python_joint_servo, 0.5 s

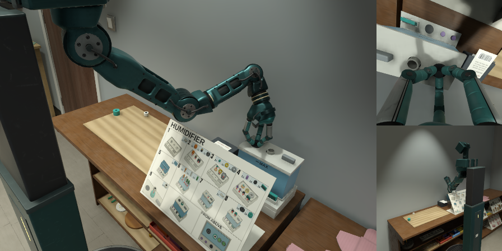R joints 23 44 69 -42 -100 -113, 543 -277 198, 0 -4 -100, 22 98 -3, 14, tips 0 -15 153, 12 7 152, -14 8 152. Torso joints 718. Base. Camera -241 -630 752, 64 56 -52, 68 -73 5
arm.servo_j([0.396, 0.776, 1.207, -0.730, -1.753, -1.969])
arm.gripper.move(0.014)
arm.move_thumb(0.000, -0.015, 0.153)
arm.move_index(0.012, 0.007, 0.152)
arm.move_middle(-0.014, 0.008, 0.152)
torso.move(0.718)
base.move(0.000, 0.000, 0.000)

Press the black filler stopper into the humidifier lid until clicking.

arm.servo_j([0.396, 0.774, 1.201, -0.729, -1.750, -1.965])
arm.gripper.move(0.055)
arm.move_thumb(0.000, -0.036, 0.152)
arm.move_index(0.034, 0.019, 0.152)
arm.move_middle(-0.035, 0.020, 0.152)
